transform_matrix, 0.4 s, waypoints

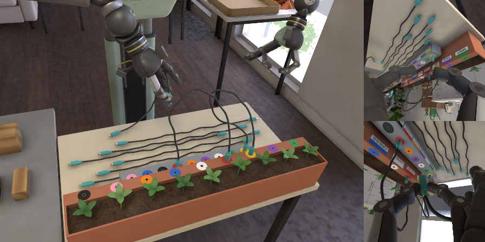R 536 -41 242, 33 44 -83, -89 44 -12, 7, tips 0 -14 144, 23 78 145, 0 11 146, -23 78 145. L 493 353 237, 24 -43 -87, 86 51 -1, 24, tips 0 22 129, 23 -102 130, 0 -20 131, -23 -100 131. Base. Camera 1162 -278 711, -70 32 -64, 36 93 7
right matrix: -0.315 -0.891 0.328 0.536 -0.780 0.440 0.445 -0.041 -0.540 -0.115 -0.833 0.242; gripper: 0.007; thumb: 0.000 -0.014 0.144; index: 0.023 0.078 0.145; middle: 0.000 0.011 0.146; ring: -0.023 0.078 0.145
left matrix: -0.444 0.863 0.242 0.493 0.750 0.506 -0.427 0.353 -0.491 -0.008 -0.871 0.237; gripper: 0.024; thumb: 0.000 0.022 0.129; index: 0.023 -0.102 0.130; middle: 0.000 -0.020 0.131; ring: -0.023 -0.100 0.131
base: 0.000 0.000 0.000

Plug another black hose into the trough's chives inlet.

right matrix: -0.499 -0.823 0.271 0.592 -0.724 0.568 0.392 -0.101 -0.476 -0.001 -0.879 0.243; gripper: 0.000; thumb: 0.000 0.014 0.129; index: 0.023 0.077 0.145; middle: 0.000 -0.032 0.115
left matrix: -0.617 0.709 0.340 0.502 0.615 0.705 -0.354 0.354 -0.491 -0.010 -0.871 0.244; thumb: 0.000 0.022 0.128; index: 0.023 -0.103 0.129; ring: -0.023 -0.103 0.129
